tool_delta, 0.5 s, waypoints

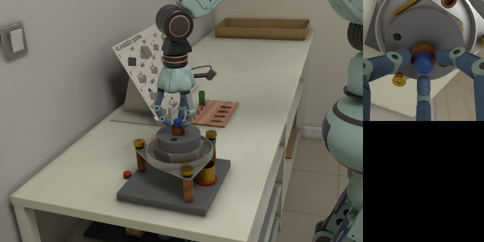R -32 448 999, -2 100 4, -34 3 -94, 34, tips 0 -25 147, 22 13 146, -21 13 146. Base. Camera 647, -2 41 91, 100 5 0

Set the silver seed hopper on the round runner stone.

R493483474499500500526t500482500i515509500m484509500 B500500500
